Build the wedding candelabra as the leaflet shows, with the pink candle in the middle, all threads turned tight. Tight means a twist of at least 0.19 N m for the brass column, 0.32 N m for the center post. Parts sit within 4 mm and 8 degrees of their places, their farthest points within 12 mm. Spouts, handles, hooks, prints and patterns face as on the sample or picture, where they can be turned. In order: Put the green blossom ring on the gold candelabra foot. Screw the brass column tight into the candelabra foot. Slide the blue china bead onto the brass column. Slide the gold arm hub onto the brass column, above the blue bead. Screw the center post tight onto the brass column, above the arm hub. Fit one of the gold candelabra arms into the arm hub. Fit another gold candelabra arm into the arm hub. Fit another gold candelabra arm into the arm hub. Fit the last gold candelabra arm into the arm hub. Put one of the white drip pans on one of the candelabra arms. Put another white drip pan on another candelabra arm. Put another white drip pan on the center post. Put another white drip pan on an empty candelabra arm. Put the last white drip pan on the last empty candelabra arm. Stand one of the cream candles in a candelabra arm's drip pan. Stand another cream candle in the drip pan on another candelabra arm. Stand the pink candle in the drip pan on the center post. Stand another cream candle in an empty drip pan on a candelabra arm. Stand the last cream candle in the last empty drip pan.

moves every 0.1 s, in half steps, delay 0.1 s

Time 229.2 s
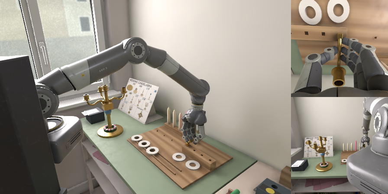C519 R555642481492600496446500584005t500485675i530513678m500513678r470513678e484520452

R501466502
R501466502
R502468499
R500466500
R494462502500502500500
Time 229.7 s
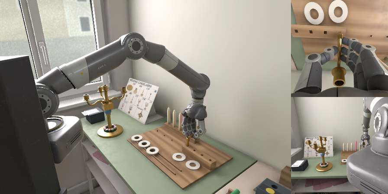C519 R556634481492600496446500584005t500485675i530513678m500513678r470513678e482515452

R481460508500506500500
R453454519500518500500m500483492e462448517
R428450530500530500500
R413454537500534500500
R409460536500536500500
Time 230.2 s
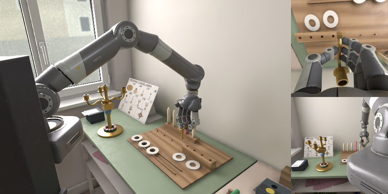C519 R546623485492600497457499590004t500485675i530513678m500513678r470513678e474503454

R411464534500538500500
R411464537500538500500
R408464537500536500500
R409464536500536500500
R411466537500538500500
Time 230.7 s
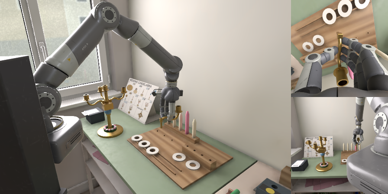C519 R521613495493600500491499600004t500485675i530513678m500513678r470513678e455486457

R411466537500538500500
R409466536501536502500
R411464534500536500500
R409464536500538500500
R409466538500538500500t500528485m500482492r500483492
